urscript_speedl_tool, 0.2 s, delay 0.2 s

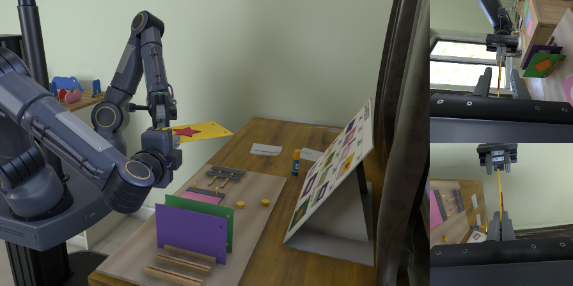R -86 281 754, 24 0 97, 1 -100 0, 1. L -133 281 882, 16 0 -99, 0 100 0, 32. Base. Camera 510, 0 35 94, 100 -1 0

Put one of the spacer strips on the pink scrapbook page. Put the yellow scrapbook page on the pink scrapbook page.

speedl(in_tool([0.000, 0.000, 0.000, 0.00, 0.00, 0.00]), a=5) # right
rq_move(255) # right
speedl(in_tool([0.000, -0.001, 0.058, 0.00, 0.00, 0.00]), a=5) # left
rq_move(181) # left
set_base([0.000, 0.000, 0.00])
